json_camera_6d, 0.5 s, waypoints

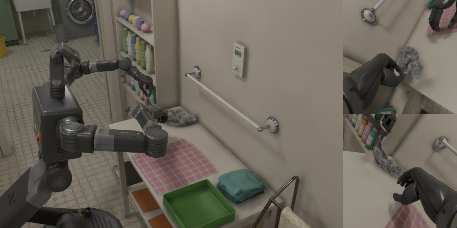R -75 52 1896, 17 69 70, 46 -69 56, 30, tips 16 24 124, 21 69 126, 4 70 126, -13 70 122, -28 72 109. L -137 -114 2092, 16 87 47, -96 3 29, 0, tips 15 -40 123, 16 -54 124, 6 -45 63, -10 -43 56, -22 -42 51. Base. Camera 1841, -2 -86 -50
{"right": {"position": [-0.075, 0.052, 1.896], "rotation": [-0.871, -0.227, 0.435, 0.459, -0.689, 0.560], "gripper": 0.030, "thumb": [0.016, 0.024, 0.124], "index": [0.021, 0.069, 0.126], "middle": [0.004, 0.070, 0.126], "ring": [-0.013, 0.070, 0.122], "little": [-0.028, 0.072, 0.109]}, "left": {"position": [-0.137, -0.114, 2.092], "rotation": [-0.236, 0.492, -0.838, -0.958, 0.026, 0.285], "gripper": 0.000, "thumb": [0.015, -0.040, 0.123], "index": [0.016, -0.054, 0.124], "middle": [0.006, -0.045, 0.063], "ring": [-0.010, -0.043, 0.056], "little": [-0.022, -0.042, 0.051]}, "base": [0.000, 0.000, 0.000]}

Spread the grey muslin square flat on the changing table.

{"right": {"position": [-0.075, 0.052, 1.896], "rotation": [-0.871, -0.227, 0.435, 0.459, -0.690, 0.560], "gripper": 0.030, "thumb": [0.015, 0.024, 0.124], "index": [0.021, 0.069, 0.126], "middle": [0.004, 0.070, 0.126], "ring": [-0.013, 0.070, 0.122], "little": [-0.028, 0.072, 0.109]}, "left": {"position": [-0.129, -0.136, 2.077], "rotation": [-0.217, 0.496, -0.841, -0.963, 0.034, 0.268], "gripper": 0.000, "thumb": [0.019, -0.066, 0.111], "index": [0.021, -0.029, 0.111], "middle": [0.006, -0.045, 0.063], "ring": [-0.010, -0.043, 0.056], "little": [-0.021, -0.042, 0.051]}, "base": [0.000, 0.000, 0.000]}
